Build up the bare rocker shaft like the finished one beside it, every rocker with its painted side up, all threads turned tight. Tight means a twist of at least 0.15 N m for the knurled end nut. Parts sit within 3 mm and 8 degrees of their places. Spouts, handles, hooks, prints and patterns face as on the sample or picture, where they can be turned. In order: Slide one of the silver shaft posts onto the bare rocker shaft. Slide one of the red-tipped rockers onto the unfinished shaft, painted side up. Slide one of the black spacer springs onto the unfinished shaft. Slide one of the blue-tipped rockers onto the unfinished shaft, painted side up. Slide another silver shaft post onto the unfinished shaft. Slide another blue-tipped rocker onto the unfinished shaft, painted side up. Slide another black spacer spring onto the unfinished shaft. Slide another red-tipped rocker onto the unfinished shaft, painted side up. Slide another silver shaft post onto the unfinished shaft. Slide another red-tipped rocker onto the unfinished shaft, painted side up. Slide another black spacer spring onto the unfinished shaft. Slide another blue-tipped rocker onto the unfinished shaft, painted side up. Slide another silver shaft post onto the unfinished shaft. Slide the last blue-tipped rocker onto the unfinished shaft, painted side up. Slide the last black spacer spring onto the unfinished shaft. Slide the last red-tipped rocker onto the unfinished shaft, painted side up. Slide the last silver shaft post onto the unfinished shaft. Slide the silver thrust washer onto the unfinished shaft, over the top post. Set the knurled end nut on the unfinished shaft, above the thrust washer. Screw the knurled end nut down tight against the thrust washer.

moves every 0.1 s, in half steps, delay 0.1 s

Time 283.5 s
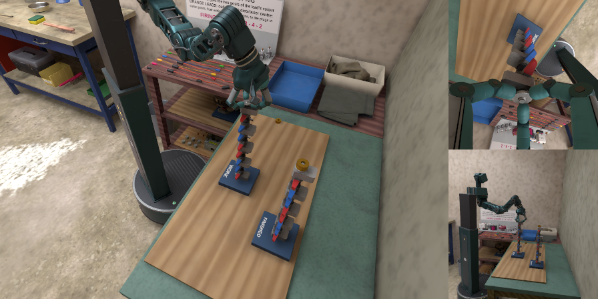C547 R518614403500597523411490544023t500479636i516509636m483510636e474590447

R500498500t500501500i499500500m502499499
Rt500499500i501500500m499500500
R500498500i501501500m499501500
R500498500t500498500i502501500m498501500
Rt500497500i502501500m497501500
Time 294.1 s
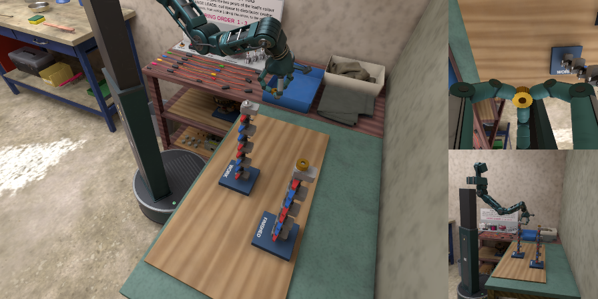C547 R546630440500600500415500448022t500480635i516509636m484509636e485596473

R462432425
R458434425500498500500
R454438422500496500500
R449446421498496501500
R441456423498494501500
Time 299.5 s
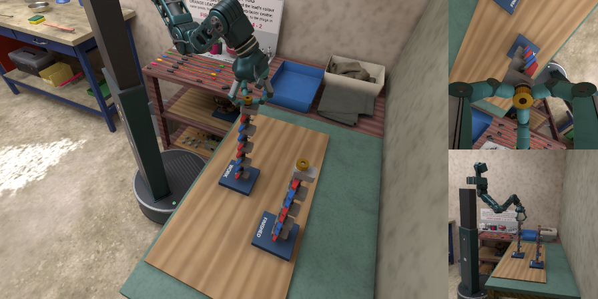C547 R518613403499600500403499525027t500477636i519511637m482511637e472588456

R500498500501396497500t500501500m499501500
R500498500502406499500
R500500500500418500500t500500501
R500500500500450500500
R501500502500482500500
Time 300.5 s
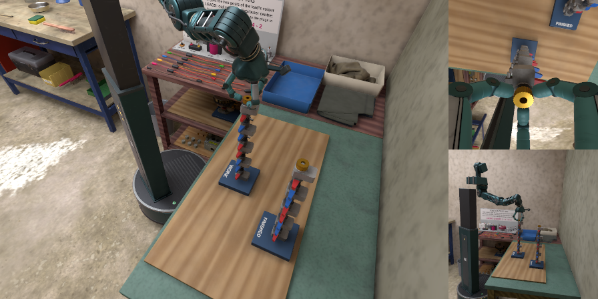C547 R518612403500600500426500432029t500477636i520511637m480512636e473566448

R500500500500526500500t500501499i498499498m502499498
R500500500500550500500t500506495i491495493m509495493
R500500500500580500500t500511492i484491488m516491488
R500500500500600500500t500512492i483490487m517490487
R501498502500610500500i484491488m516491488
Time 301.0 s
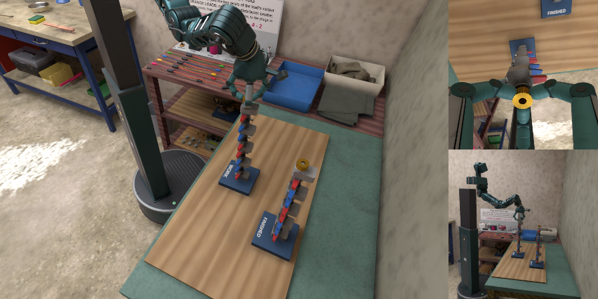C547 R518613403500600500407500464022t500480635i516509635m483510635e472578451

R500498500500612500500t500511493m516491489
R500498500500612500500i485491489m515491489
R500498500500604500500t500510494i486492490m514492490
R500498500500564500500t500509494
R499498498500524500500i487493491m513492491
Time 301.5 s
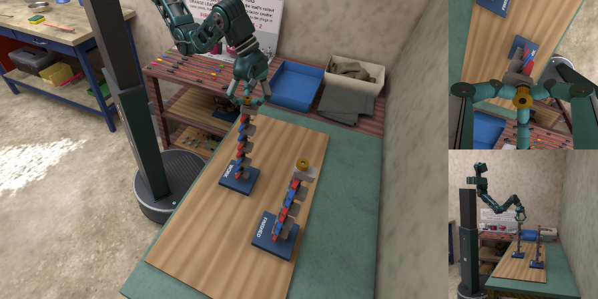C547 R518613403500600501420500560022t500480635i516509636m483510636e474591459

Rm512493491
Rt500508495
R502498499t500506496i491495494m509494494
R500498500500496500500t500502499i497498498m503498498
R500498500500490500500t500499500i501500500m499500500
R500500500500472500500t500499500
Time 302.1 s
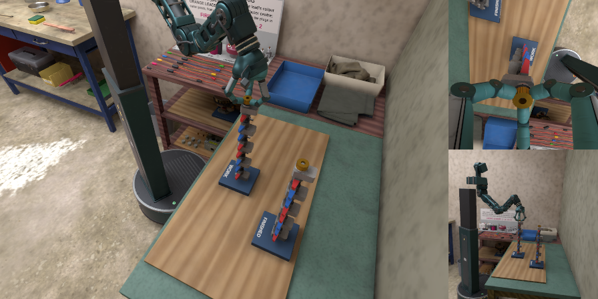C547 R518613403500600500426500567022t500480636i516509636m483510636e474592460

R500500500500448500500t500498500i502501500m498501500
R500500500500422500500t500497500i502501500m498501500
R500500500500400500500
R499500498502390499500
R499500498502390499500i501501500
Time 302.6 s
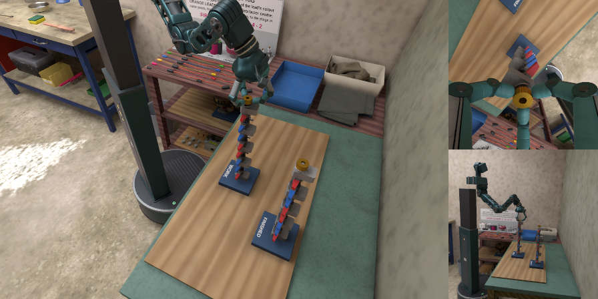C547 R518613403500600500402500518028t500477636i519511636m481511636e472587456

R500500500501400497500
R500500500499410498500m499500500
R500498500500430500500
R501498502500464500500
hold
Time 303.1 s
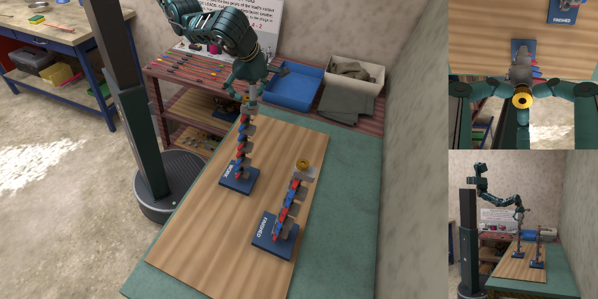C547 R518613403500600500423500436030t500476636i520512636m480512636e473568448

hold
hold
hold
R500500500500502500500t500502500i498499500m502499500
R500500500500508500500t500505500i496498500m504498500
R500500500500528500500
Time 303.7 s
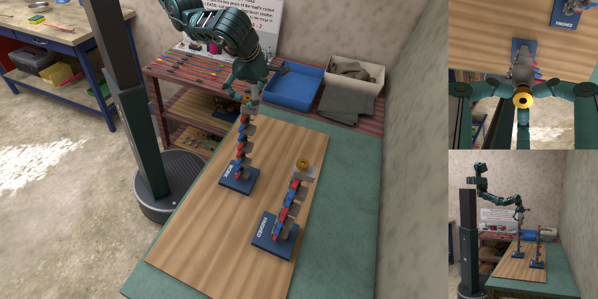C547 R518613403500600500425500433029t500477636i520511636m480511636e473566448

R500500500500550500500t500504500i497498500m503498500
R498500501500578500500t500502498i496498497m505497497
R497500499500600500500t500508494i487493490m513493490
R498500501500610500500t500511493i485491488m515491488
R499498498500612500500t500511493
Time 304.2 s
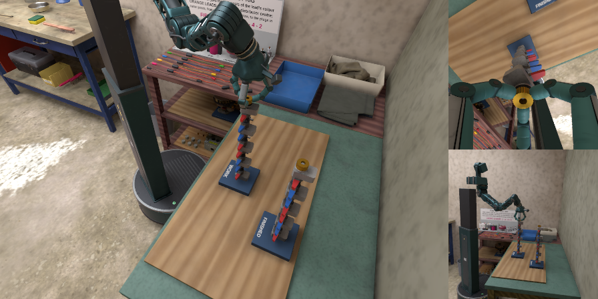C547 R518613403500600500400500493022t500480635i516509635m483510636e471582452

R499498498500610500500t500511493i484491488m516491488
R499498498500604500500
R499498498500566500500i485491489m515491489
Rt500510493i486492489m514492489
Rt500510494i487492490m514492490
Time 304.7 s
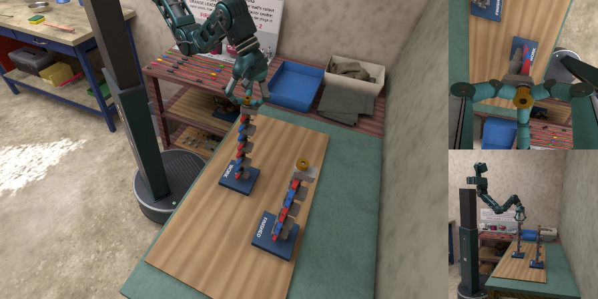C547 R518613403500600500426500568022t500480635i516509635m483510636e474592460

R499498498500500500500t500509494i487492491m513492490
hold
R500498500i488493491
R500498500500498500500t500507496i491494494m510494494
R500498500500496500500t500502499i497498498m503498498
R500498500500490500500t500499500i501500500m499500500
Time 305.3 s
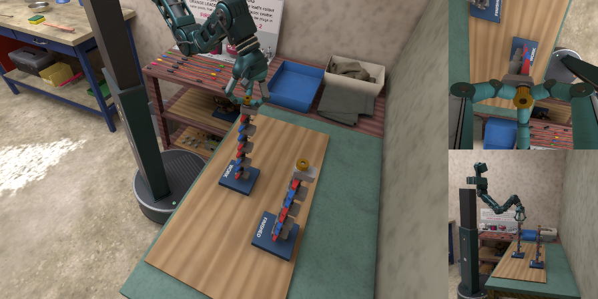C547 R518613403500600500427500568022t500480635i516509635m483510636e474592460

R500498500500472500500t500498500
R498500501500450500500t500498500i501501500m498501500
R497500499500422500500t500498500i501501500
R499500498502400499500m498501500
R500500500502390499500
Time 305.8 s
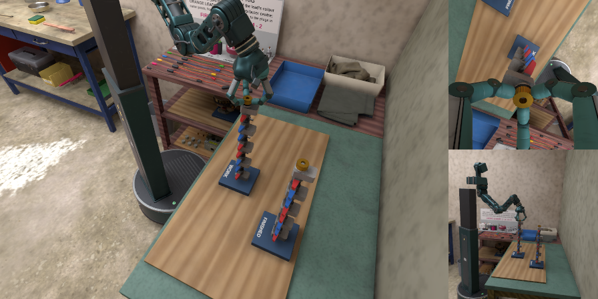C547 R518613403500600500407500536026t500478636i518511636m482511636e472590457

R500500500500390500500i501501500
R502500499499400498500
R502500499499408498500
R500498500500430500500
R499498503502464499500t500499501
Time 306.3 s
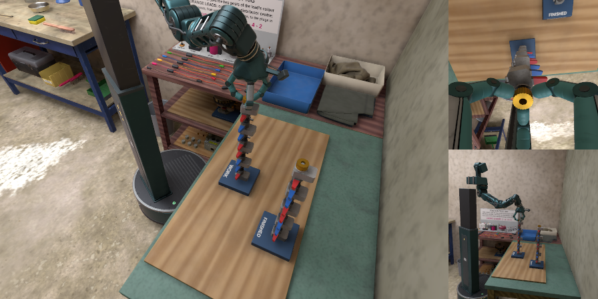C547 R518613403500600500417500445029t500477636i520511636m480512636e473572449

Ri501500500
Rm499500500
hold
R500500500498502501500t500505500i496498500m504498500
R500500500498504501500
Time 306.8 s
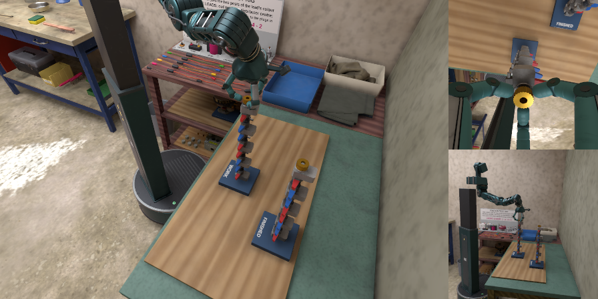C547 R518613403500600501426501432031t500476637i520512636m480512636e473566448

R500500500500516500500t500505500i496498500
R500500500500536500500t500501498i498499498m502499498
R497500499500562500500t500506495i491495493m509495493
R497500499500588500500t500511492i485492488m515492488
R498500501500604500500t500512492i484491488m515491488
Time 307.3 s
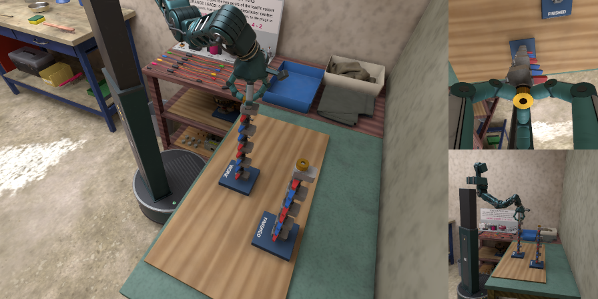C547 R518613403500600500407500462022t500480636i517510635m483510635e472575450

R498498501500610500500m516491488
R498498501500612500500m515491489
R498498501500612500500t500511493
R498498501500590500500i486492490m514492490
R500498500499548498500t500510493
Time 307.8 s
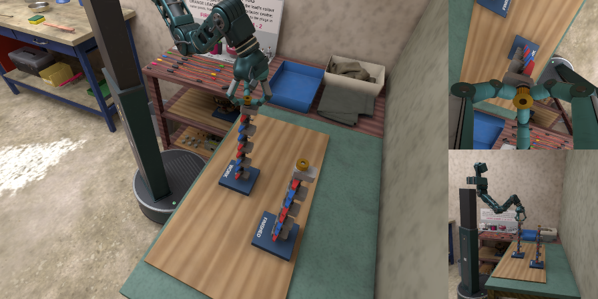C547 R518613403500600500419500558022t500481635i517510635m483510635e473591458

hold
R500498500500500500500t500509494i487492491m513492491
hold
R500498500500498500500t500505497i493496496m507496496
R500498500500496500500t500501500i499499500m501499500
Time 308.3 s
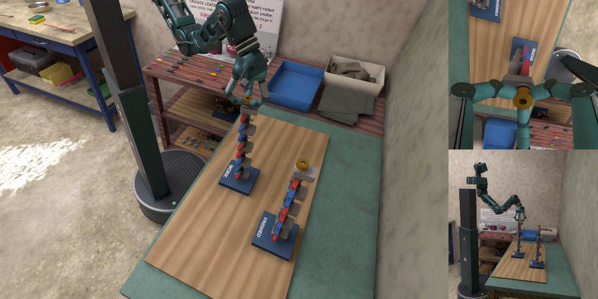C547 R518613403500600500426500568022t500481635i517510635m483510635e474592460

R500498500500484500500t500499500i501500500m499500500
R500498500500464500500t500498500i501501500m499501500
R498500501500438500500t500498499i502501499m498501499
R498502501500412500500t500498499
R498500501500396500500
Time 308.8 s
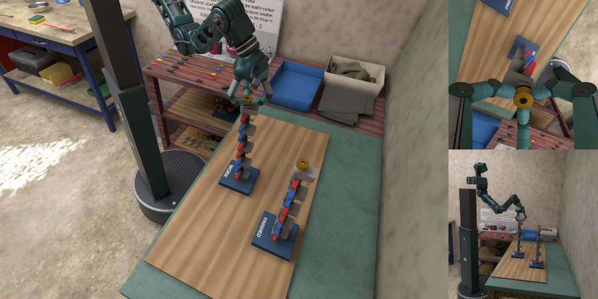C547 R518613403500600500408500538026t500478635i518511635m481511635e473590458

R500498500502390499500t500499500
R499500498502394499500m499500501
R502500499501404497500t500500501i500500501
R502500499499414498500i501500501
R500498500499442498500t500500501
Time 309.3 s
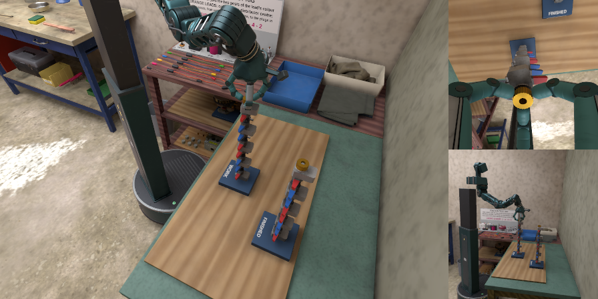C547 R518613403500600500415500447029t500477636i519511636m480511636e472575450

R499498503500476500500
R498500501t500499500m499500500
hold
Rt500502500i499499500m501499500
R500502500500502500500t500505500i496498500m504498500
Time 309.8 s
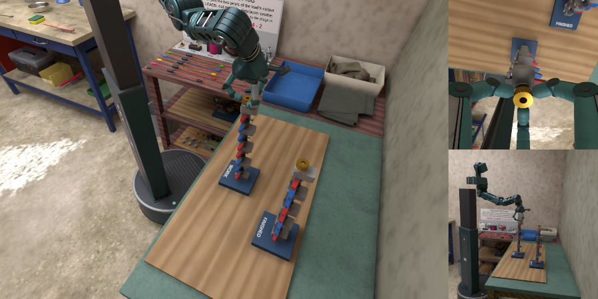C547 R518613403500600500426500432030t500476636i520511636m480512636e474566448

R500502500500506500500
R500500500500524500500t500501500i499499500m501499500
R498500501500546500500t500503498i495497497m505497497
R498500501500574500500t500507494i489494492m510494492
R500500500500596500500t500510493i487492490m513492490
